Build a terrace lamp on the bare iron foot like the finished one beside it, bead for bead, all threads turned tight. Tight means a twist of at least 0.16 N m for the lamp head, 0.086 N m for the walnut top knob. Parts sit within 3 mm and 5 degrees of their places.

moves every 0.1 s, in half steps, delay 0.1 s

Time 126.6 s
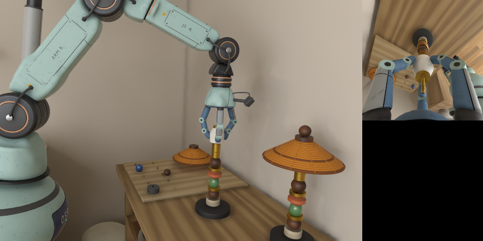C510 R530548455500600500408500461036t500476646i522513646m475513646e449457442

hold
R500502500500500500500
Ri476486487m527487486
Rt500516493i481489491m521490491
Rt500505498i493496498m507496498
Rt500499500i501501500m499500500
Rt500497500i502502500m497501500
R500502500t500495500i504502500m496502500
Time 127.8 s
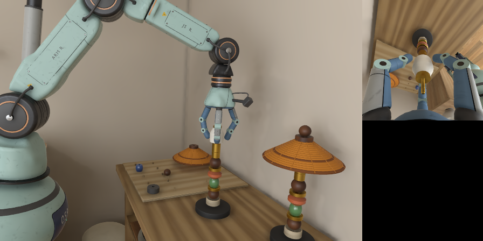C510 R530548455500600500406500465051t500467646i528517646m470517647e449457443

R500500500500456500500m501500500
R500500500502418500500
R500500500502402500500
R500500500500398500500
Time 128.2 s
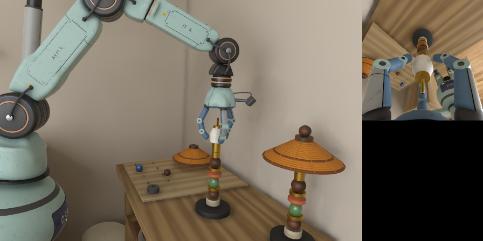C510 R530548455500600500429500429050t500467646i528517646m471517647e449457443

R500498500500398500500
R500498500502396500500
R500500500502398500500
R500500500500396500500
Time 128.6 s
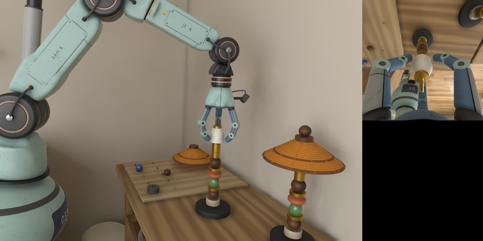C510 R530548455500600500499500400050t500467646i528517646m471517647e449457443

R500500500500396500500
R500500500502398500500
R500500500502398500500
R500500500500398500500
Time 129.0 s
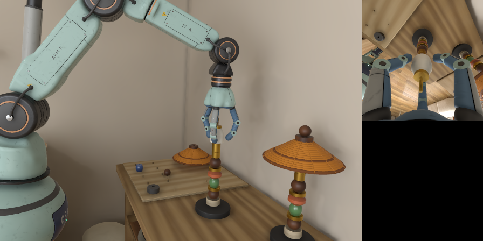C510 R530548455500600500570500429050t500467646i528516646m471517647e449457443

R500500500500398500500
R500500500502396500500
R500500500502398500500
R500500500500398500500
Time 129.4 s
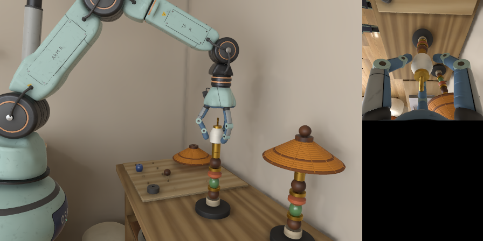C510 R530548455500600500600500508050t500467646i528516646m471517647e449457442

R500500500500396500500
R500500500500398500500
R500500500500398500500
R500500500502396500500
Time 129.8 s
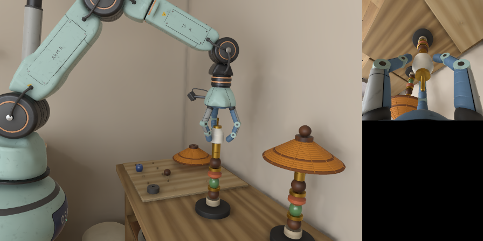C510 R530548455500600500572500569050t500467646i528516646m471517647e449457443

R500500500502396500500
R500500500500396500500
R500498500500398500500
R500500500500398500500
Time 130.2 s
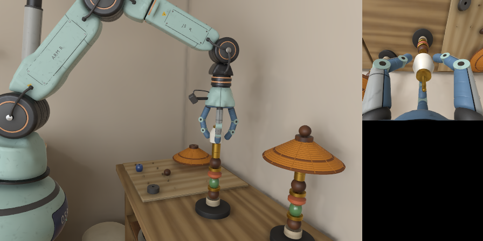C510 R530548455500600500502500600050t500467646i528516646m471517647e449457442

R500500500500398500500
R500500500502398500500
R500500500502396500500
R500500500500398500500
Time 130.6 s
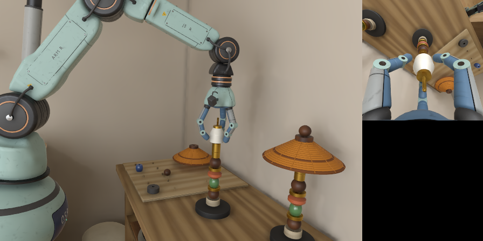C510 R530548455500600500424500565050t500467646i528516646m471517647e449457442

R500500500500398500500
R500500500502404500500
R500500500502440500500
hold
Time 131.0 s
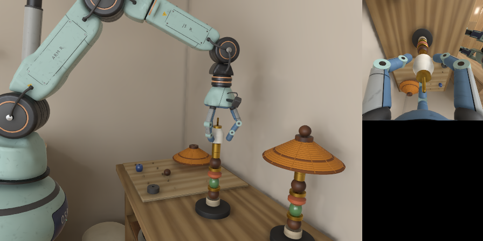C510 R530548455500600500400500507050t500467646i528516646m471517647e449457442

hold
hold
Rt500505500i497498500m504498500
hold
Ri497498500m504498500
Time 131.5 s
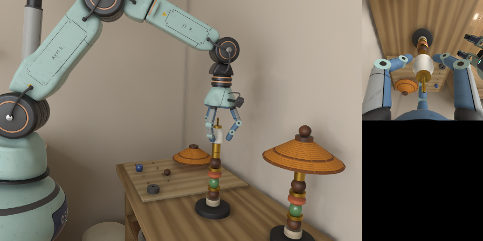C510 R530548455500600500400500506045t500470646i527515646m473516647e449457442

Rt500505500i497498500m504497500
Ri497498500m501500500
Rt500504500i497498500
Rt500503499i496498499m506496498
Rt500511495i486492494m517490493
Rt500515493i481489491m522487490
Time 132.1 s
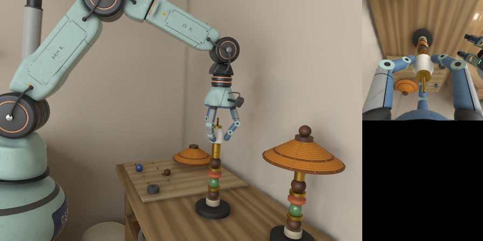C510 R530548455500600500400500506038t500475646i524514646m476514647e449457442

Rt500514494m520488490
R500500498500522500500
R500500498498564500500
R500500500498594500500m519489491
R500500500498602500500t500515494i481490491m521488490
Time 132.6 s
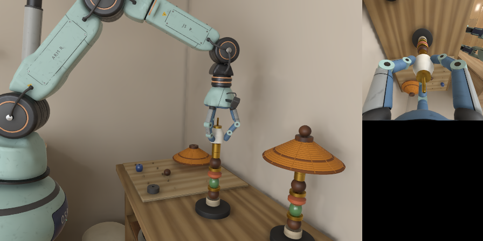C510 R530548455500600500407500537037t500475646i524513646m476514646e449457443

R500500500500604500500t500517493i478488489m523487489
R500500500500604500500t500519492i475487487m525485487
R502500500498604500500t500520491i473487486m525484486
R502500500498604500500
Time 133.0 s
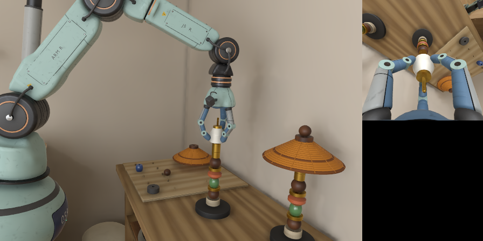C510 R530548455500600500459500591036t500476646i524513646m477514646e449457442

R502500500498604500500
R502500502500602500500
R502500502500604500500
R504500500498606500500
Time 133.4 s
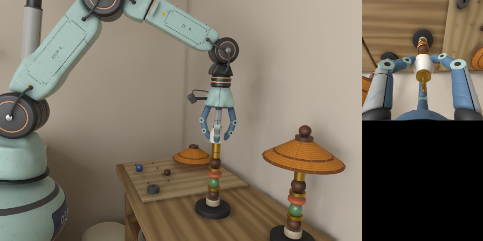C510 R529548455500600500535500594036t500475646i524513646m477514646e449457442

R504500500498604500500
R504500502500604500500
R504500500500604500500
R504500500498602500500
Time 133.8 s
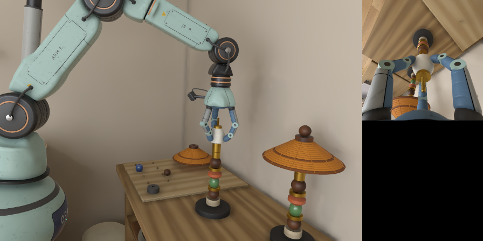C510 R529548455500600500591500541036t500475646i524513646m477513646e449457442

R502502500498602500500
R502502500500604500500
R504502498500604500500
R504500498498604500500
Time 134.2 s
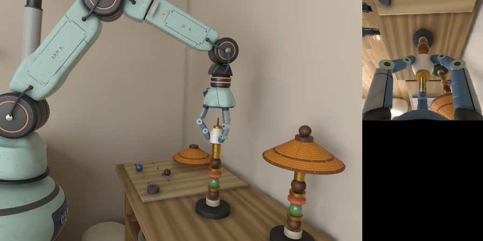C510 R529548455500600500597500474036t500475646i524512646m477513646e449457443

R504502498498604500500
R504502498498602500500
R502502498500602500500
R502502498500602500500
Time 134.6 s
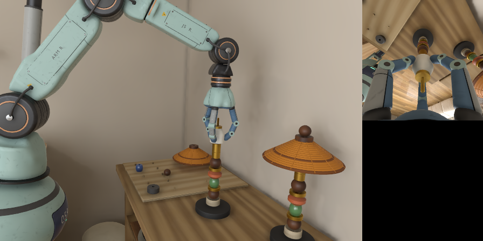C510 R530548455500600500550500413036t500475646i523512646m476512646e449457443

R504502496498604500500
R504502496498604500500
R502502498498604500500
R502502498498604500500
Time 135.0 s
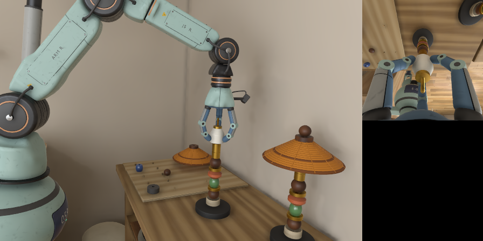C510 R530548456500600500465500406036t500475646i523513646m476512646e449457443

R502502496498602500500
R502502498498604500500t500521490i475487487m527487486
R502502498500580500500
R500502498500538500500
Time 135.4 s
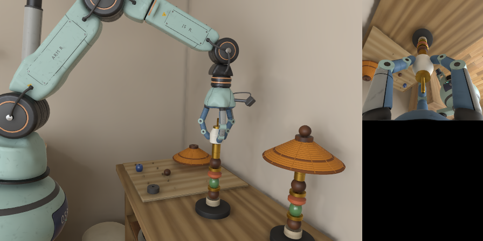C510 R530548455500600500410500456036t500475646i523513646m476513646e449457443

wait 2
Rt500515493i481490490m521489490
R500502498500500500500t500505498i493496498m507496498
Rt500499500i501500500m499500500
Rt500497500i502502500m498502500
Rt500496500i504503500m497502500
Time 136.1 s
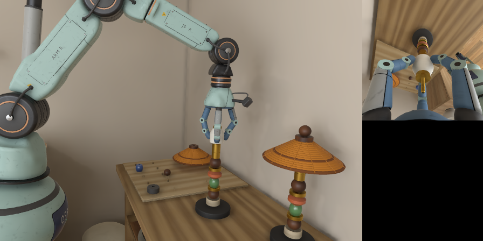C510 R530549455500600500406500465041t500473646i524514646m474514647e449457443

Ri503502500
Ri502501500m498501500
Rt500498500m499501500
R500500500500492500500t500498500i501500500
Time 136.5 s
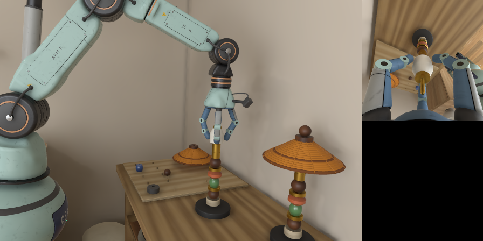C510 R530549455500600500406500465046t500470646i527516646m472515647e449457442

R502500500500456500500m500501500
R502500500500418500500t500498501i501501501
R500500500500400500500
R498500500502398500500
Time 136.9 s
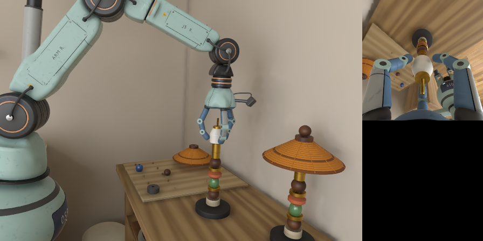C510 R530549455500600500436500423049t500467647i528516647m472516647e449457443

R500498500502396500500
R500498500500398500500
R500500500500398500500
R500500500502398500500
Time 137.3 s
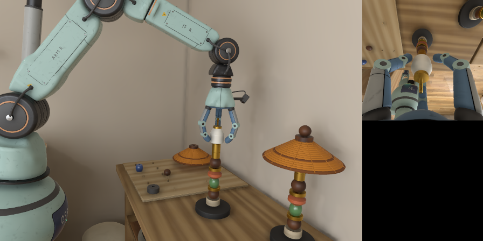C510 R530549455500600500508500400050t500467647i528517647m472516647e449457443

R500500500502396500500
R500500500500396500500
R500500500500398500500
R500500500502396500500
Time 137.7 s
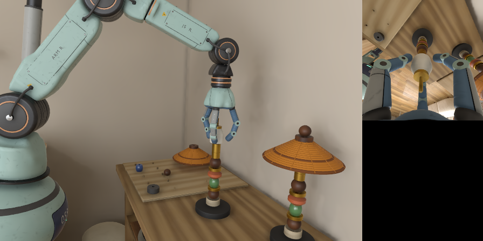C510 R530549455500600500576500435050t500467647i528517647m472516647e449457443

R500500500502396500500
R500500500500398500500
R500500500500398500500
R500500500500398500500
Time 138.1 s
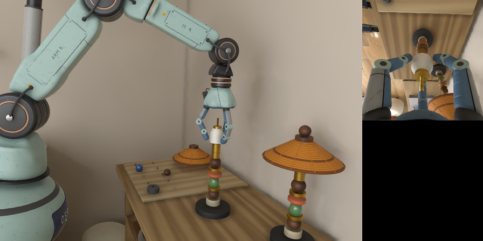C510 R530549455500600500600500499050t500467647i528517647m472516647e449457442

R500500500500398500500
R500500500500396500500
R500500500502398500500
R500500500502396500500
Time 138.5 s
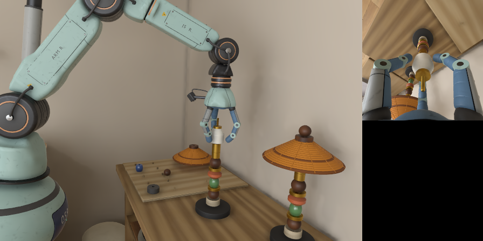C510 R530549455500600500565500576050t500467647i528517647m472516647e449457442

R500498500500396500500
R500498500500398500500
R500500500500396500500
R500502500500398500500
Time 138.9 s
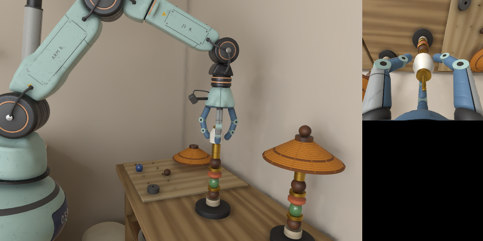C510 R530548455500600500493500600050t500467647i528517647m472516647e449457442

R500500500500396500500
R500500500502396500500
R500500500502396500500
R500500500500396500500
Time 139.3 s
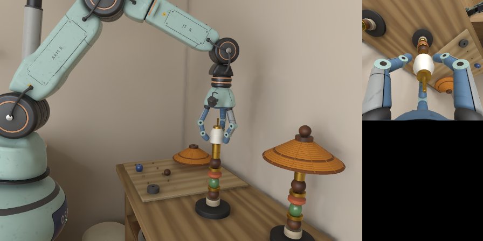C510 R530548455500600500425500566050t500467647i528517647m472516647e449457442

R500500500500396500500
R500500500502404500500
R500500500502440500500
R500500500500478500500
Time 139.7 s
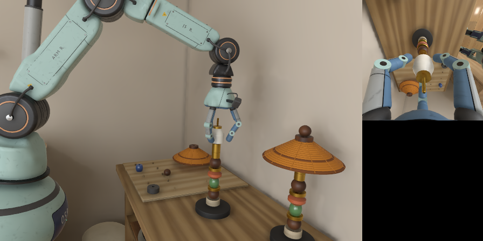C510 R530548455500600500400500509050t500467647i528517647m472516647e449457442

hold
hold
Rt500506500i495497500m504497500
hold
Rt500506500i495497500m504498500
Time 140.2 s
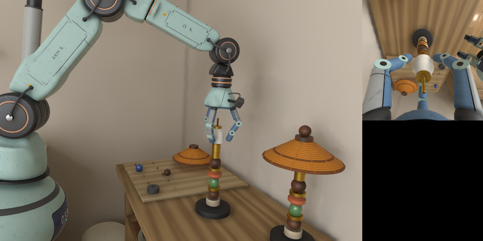C510 R530548455500600500400500505048t500468647i528516647m472516647e449457443

Rt500506500i495497500m501500500
Rt500506500i499499500
Rt500506498i492495497m508496497
Rt500516492i479488489m522487490
Rt500521489i472483483m529483484
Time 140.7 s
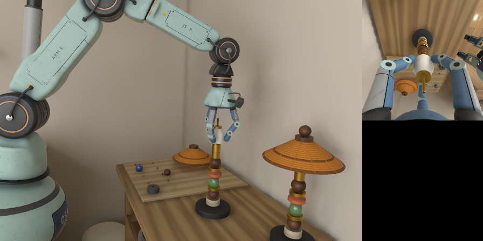C510 R530548455500600500400500505038t500475647i523514647m475515647e449457443

R500498500500508500500i473484484
R500498500500546500500
R500498500498584500500t500521490i472485484
R500500500498602500500t500523489i470484482m529482483
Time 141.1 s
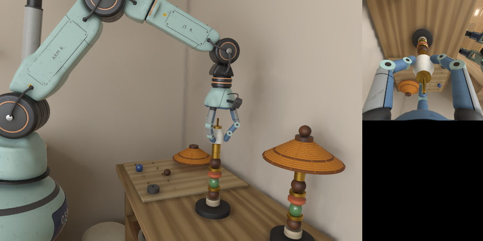C510 R530549455500600500404500528036t500476646i523513646m476514646e449457442

R500500500498606500500t500525487i467482479m532481480
R500500502500604500500t500528484i464481475m535479476
R502500502500606500500
R502500502498606500500i463482475m534479477
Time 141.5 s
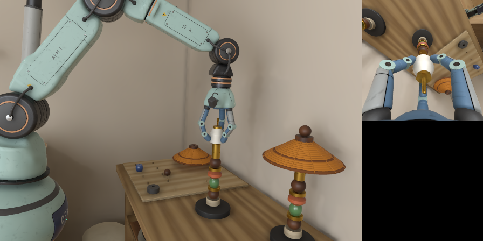C510 R530549455500600500453499588035t500476646i523512646m477515646e449457442

R502502502498608500500
R502502502498606500500
R502502502498606500500
R504502502498608500500
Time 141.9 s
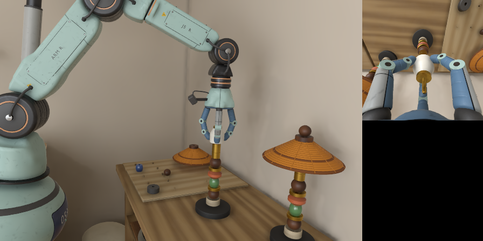C510 R529549455500600500531500595035t500476646i524512646m477515646e449457443

R504504502500606500500
R504504500500606500500i462483475m533478478
R504504500498606500500
R506504500498606500500
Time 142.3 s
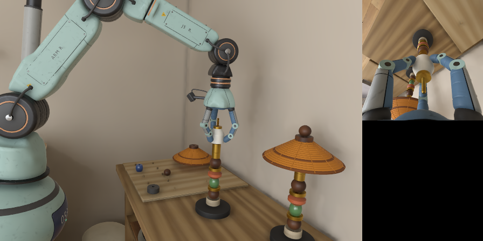C510 R529549455500600500590500543035t500476646i524511646m478515646e449457443

R504504500498598500500i461485476m532477478
R504504498500562500500
R502504498500522500500i460487475m530475478
hold
